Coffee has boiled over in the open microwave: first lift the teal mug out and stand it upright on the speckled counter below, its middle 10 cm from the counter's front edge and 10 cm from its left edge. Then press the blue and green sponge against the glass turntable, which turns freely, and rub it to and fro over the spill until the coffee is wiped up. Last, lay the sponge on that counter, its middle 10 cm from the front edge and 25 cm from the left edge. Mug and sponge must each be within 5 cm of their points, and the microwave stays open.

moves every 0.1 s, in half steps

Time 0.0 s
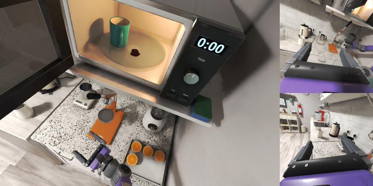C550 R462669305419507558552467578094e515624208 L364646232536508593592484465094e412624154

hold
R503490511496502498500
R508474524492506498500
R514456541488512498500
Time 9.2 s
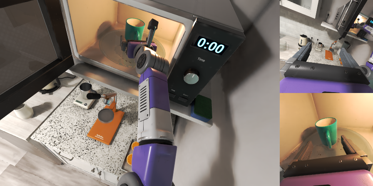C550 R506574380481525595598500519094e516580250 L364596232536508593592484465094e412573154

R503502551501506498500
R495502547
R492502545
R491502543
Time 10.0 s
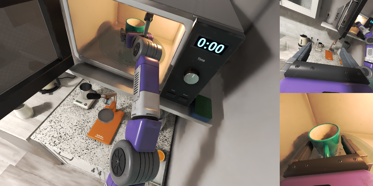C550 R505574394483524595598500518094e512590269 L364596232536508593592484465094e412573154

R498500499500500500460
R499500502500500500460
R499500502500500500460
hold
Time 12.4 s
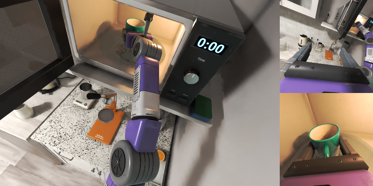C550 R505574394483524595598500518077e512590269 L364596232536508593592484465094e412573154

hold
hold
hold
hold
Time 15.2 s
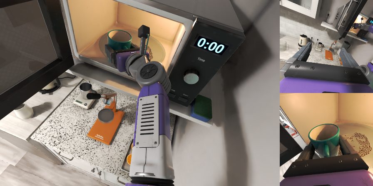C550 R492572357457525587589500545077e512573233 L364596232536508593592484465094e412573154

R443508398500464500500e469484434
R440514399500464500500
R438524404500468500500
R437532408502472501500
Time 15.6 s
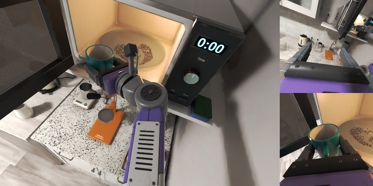C550 R478576334435524572574500567077e506571219 L364596232536508593592484465094e412573154

R437544417500476500500
R435554425500480500500
R434566436500482500500
R436574446500482500500e496504473
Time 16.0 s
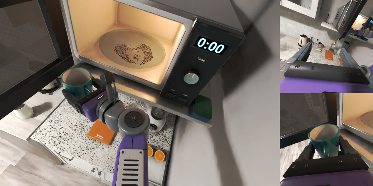C550 R464589318426524562564500577077e504571208 L364596232536508593592484465094e412573154

R439582461500484500500
R440588473500484500500
R441592483498484499500
R446594492498486499500
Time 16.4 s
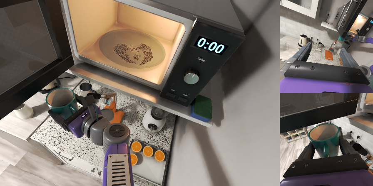C550 R451608313419524553555500583077e506571209 L364596232536508593592484465094e412573154

R447596502500486500500
R448596509500488500500
R450594514500490500500
R450594519500490500500
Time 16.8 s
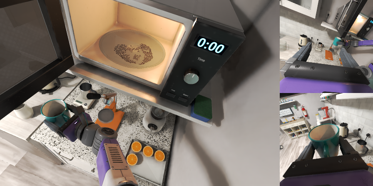C550 R440629315415524546548500588077e511572227 L364596232536508593592484465094e412573154

R449592523500492500500
R449592528500492500500
R449590532
R450590535500496500500
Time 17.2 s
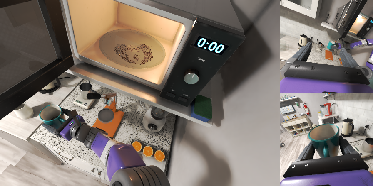C550 R429649322413525542543500590077e513580252 L364596232536508593592484465094e412573154

R450588535
R452588536502498501500e488572604
R452588536
R452590536
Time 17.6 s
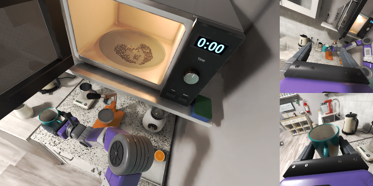C550 R418669329412524540542500591077e510595275 L364596232536508593593484466094e412573154

R450588535500502500500
R450588535
R452590536500504500500
R455590535
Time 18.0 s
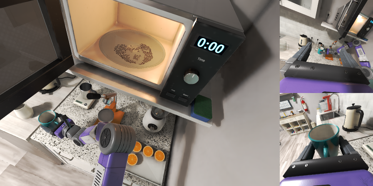C550 R407689336413525542543500590077e501613290 L364596232536508593593484466094e412573154

R455590533502504501500
R456592531502504501500
R460594529502504501500
R465594527502504501500
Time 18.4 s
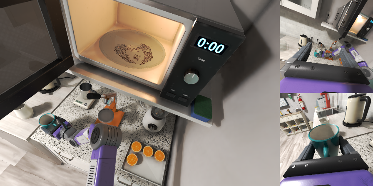C550 R398710342414525544545500589077e490632298 L364596232536508593592484466094e412573154

R473588522500504500500
R483578516500504500500
R491560509
R497544505
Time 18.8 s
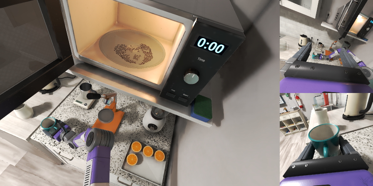C550 R394726344414525545547500588077e484649300 L364596232536508593592484465094e412573154

R500524504
R501508503
hold
hold
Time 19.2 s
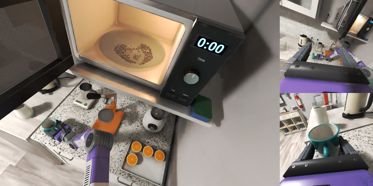C550 R394728345414525546547500588077e483652300 L364596232536508593592484465094e412573154

R500498500
R500502500
R500506500
R500508500
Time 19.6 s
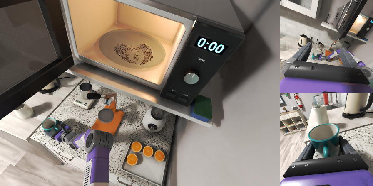C550 R394729345414525545547500588077e483653300 L364596232536508593592484465094e412573154

R500508500
R500506500
R500500500500500500517
hold
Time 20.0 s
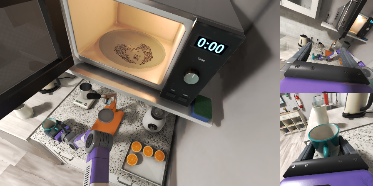C550 R394730345414524546547500588077e483654300 L364596232536508593592484465094e412573154

hold
hold
hold
hold
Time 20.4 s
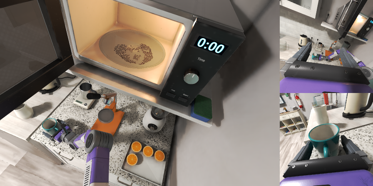C550 R394730345414524546547500588094e483654300 L364596232536508593592484465094e412573154

R519496490
R540492480
R561486474499500497500
R572478470497500496500
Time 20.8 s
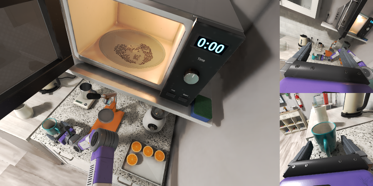C550 R403727340415526546547500588094e488649300 L364596232536508593592484465094e412573154

R583466471497502494500
R590456471496502491500
R593448474494502490500
R591442478492504489500
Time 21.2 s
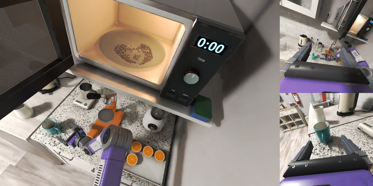C550 R423717335418533546549500587094e501633298 L364596232536508593592484465094e412573154

R589438481492504489500
R588436483493504487500
R586432487493506487500
R583428487492508489497
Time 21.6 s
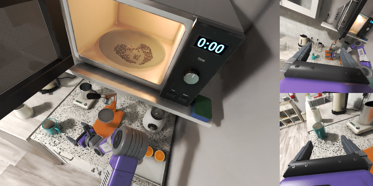C550 R441703331423542548553500585094e511612288 L364596232536508593592484465094e412573154

R585428488490510488500
R585428488492510489500
R583428487492510489497
R583426487494512490495
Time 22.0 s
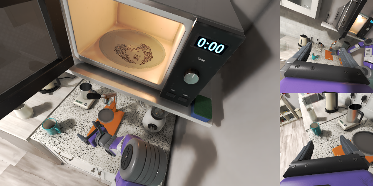C550 R457690329430550551558500581088e518594270 L364596232536508593592484465094e412573154

R582426486493514492500
R582426486493516492497
R582424486494518495500
R583424485496520495500
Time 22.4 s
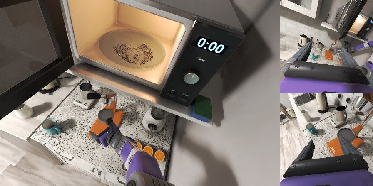C550 R477671325441557557569500572083e518580249 L364596232536508593592484465094e412573154

R582424482496522495500
R581424479497522496495
R580424477496522498500
R583426476498524499500
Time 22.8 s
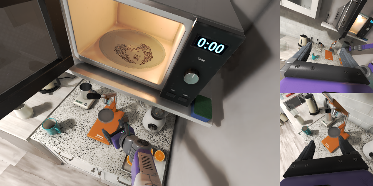C550 R493657321451559564579500561078e514573228 L364596232536508593592484465094e412573154

R581426475498526499500
R579424474498526499495
R580424472500528500500e450492440
R578424471502528501500e446494451
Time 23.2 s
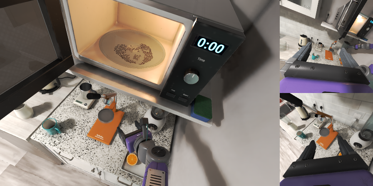C550 R513639314466560573591500542073e505571212 L364596232536508593592484465094e412573154

R578422471502528501500
R577422473502528501500
R577422473504530500500
R579420474504530500500
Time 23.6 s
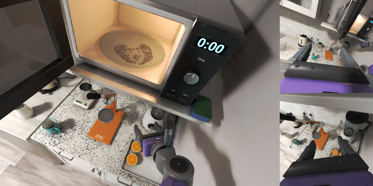C550 R529622308483558580598500521073e495570204 L364596232536508593592484465094e412573154

R578418476504530500500
R580418481506532501500
R581418488508532502500
R582418494507530499500
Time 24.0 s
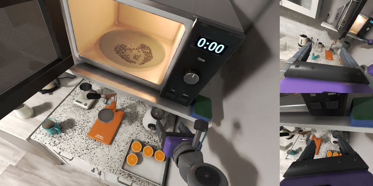C550 R547604304501554584600500498073e490570205 L364596232536508593592484465094e412573154

R584420499508530497500
R582420503510530498500
R579424505510528498500
R572430509510524498500
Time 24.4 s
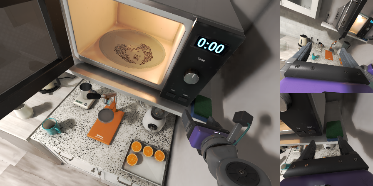C550 R564587305520548585597500478073e491569211 L364596232536508593592484465094e412573154

R558446510508520497500
R541464508505514498500
R521480502503508499500
hold
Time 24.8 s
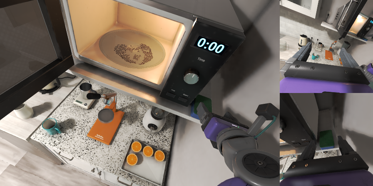C550 R571580306527546585595500469073e494569216 L364596232536508593592484465094e412573154

hold
hold
R506516519
R512532538498500499500
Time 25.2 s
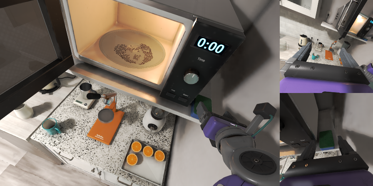C550 R572582308528546585595500469073e495569216 L364596232536508593592484465094e412573154

R514540546497500501500
R513540543
R513538536
R509532530
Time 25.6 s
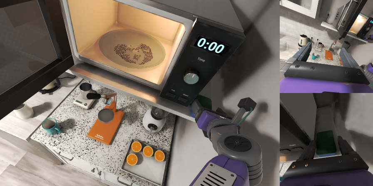C550 R575591317528547584595500469073e500570220 L364596232536508593592484465094e412573154

R507528526
R508526523
R506516514
hold
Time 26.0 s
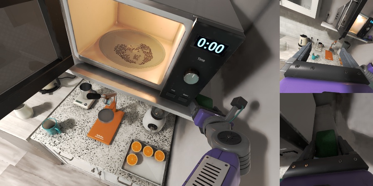C550 R576595321527546584595500469073e503570223 L364596232536508593592484465094e412573154

hold
R499500497498500499460
R500502500498500499460
R502500501500500500460
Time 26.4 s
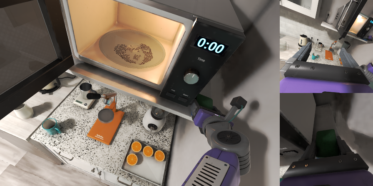C550 R576595321528547584595499469058e503570223 L364596232536508593592484465094e412573154

R502500501500502500460
R500502500500502500490
R500504500500500500490
R502504501499500502490
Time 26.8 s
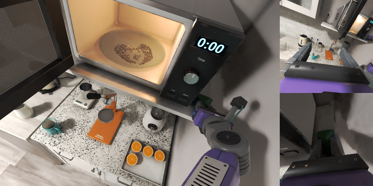C550 R576594321528546584595499469028e503570222 L364596232536508593592484465094e412573154

R502504501499500502490
R502504501500500500490
R500502500500500500490
R500504500500500500490
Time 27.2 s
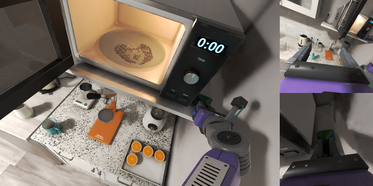C550 R576594321528547584595500468021e503570222 L364596232536508593592484465094e412573154

R501506503500500500490
R503506504499500502490
R502504501499500502490
R500504500498500499492
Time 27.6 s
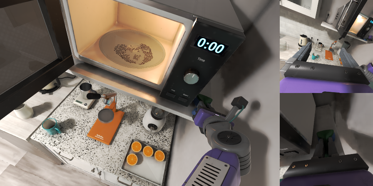C550 R576594321528546584595500468016e503570222 L364596232536508593592484465094e412573154

R502506501498500499492
R503508504499500502492
R503506504499500502490
R502506501500500500493
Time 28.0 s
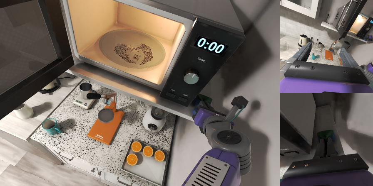C550 R576594321528546584595499468012e503570223 L364596232536508593592484465094e412573154

R502508501497500501494
R501510503497500501492
R501508503499500502493
hold
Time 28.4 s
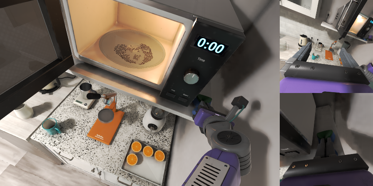C550 R576593321528546584595500468008e503570222 L364596232536508593592484465094e412573154

hold
R503512504
R503512504497500501495
R502510501497500501495
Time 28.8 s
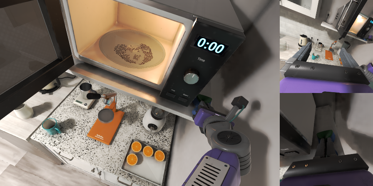C550 R576594321528546584595499468010e503570222 L364596232536508593592484465094e412573154

R502510501497498501495
hold
hold
hold
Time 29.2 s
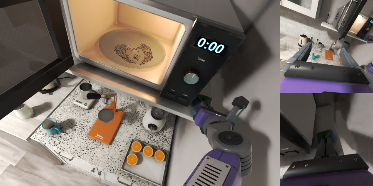C550 R576593321528546584595499469007e503570222 L364596232536508593592484465094e412573154

R497496492
R493478478
R489458460499496502500e476496490
R484440444500492500500
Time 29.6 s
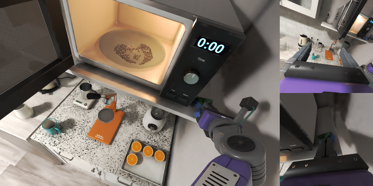C550 R575587315526547585596500471007e500570221 L364596232536508593592484465094e412573154

R475432431501488498500
R464432427500484500500
R441446435500478500500
R419462453500474500500
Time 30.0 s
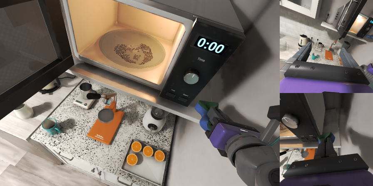C550 R565575300515546587599499484007e495569214 L364596232536508593592484465094e412573154

R399478481502474501500
R389490505502476501500
R388498525500476500500
R391500535500478500500e469504486
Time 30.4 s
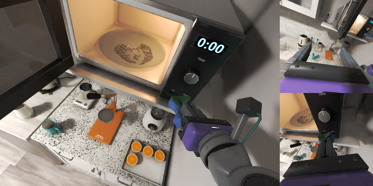C550 R541572302499546589600499501007e487570206 L364596232536508593592484465094e412573154

R398498548502482501500
R404498558504484500500
R410498568508486502500
R418498574508490502500
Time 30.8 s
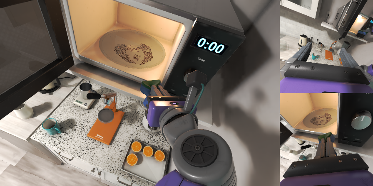C550 R521572315489542590599500512007e483570206 L364596232536508593592484465094e412573154

R426498581511492501500
R431500584511494501500
R437500582511498501500e504496531
R447498576512500502500e505496534
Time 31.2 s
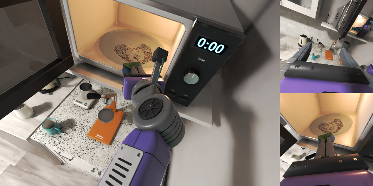C550 R508572331486536592599499515007e484570211 L364596232536508593592484465094e412573154

R459498560511500501500e507498529
R475500543506500501500e509498521
R489498521e507500513
R499498506502500501500e503500504
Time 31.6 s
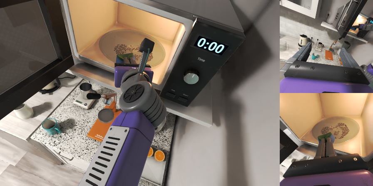C550 R501572340486532594599500515007e486569216 L364596232536508593592484465094e412573154

R500500500
hold
R500500500
Re522500493
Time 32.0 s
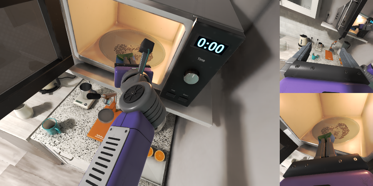C550 R501572340486531594599500515007e486569216 L364596232536508593592484465094e412573154

Re541500487
Re548500487
Re544502489
Re542502493
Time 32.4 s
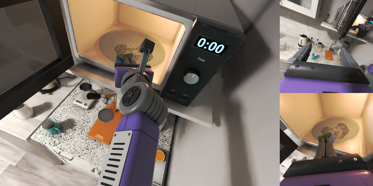C550 R502572340485531594599500515007e495569214 L364596232536508593592484465094e412573154

Re539504494
Re539504495
Re536506496
Re535506498
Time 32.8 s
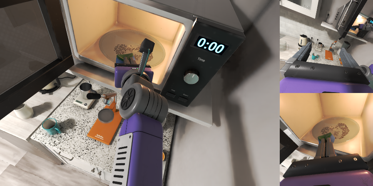C550 R501572340485531594599500516007e503570212 L364596232536508593592484465094e412573154

Re532506499
Re531506501
Re531508501
Re530508502
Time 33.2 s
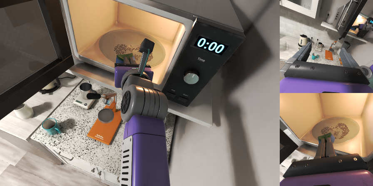C550 R501572340485531594599500515007e510572212 L364596232536508593592484465094e412573154

Re529508501
R500500504
R492504523498496499500
R483506545498492499500
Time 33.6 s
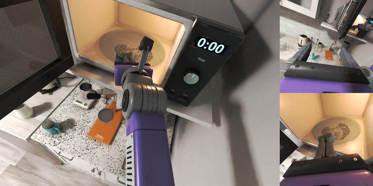C550 R500572343484532593598499517007e514573215 L364596232536508593592484465094e412573154

R474508567496490500500
R468508583496488500500
R465508588495486497500
R466508586495486497500
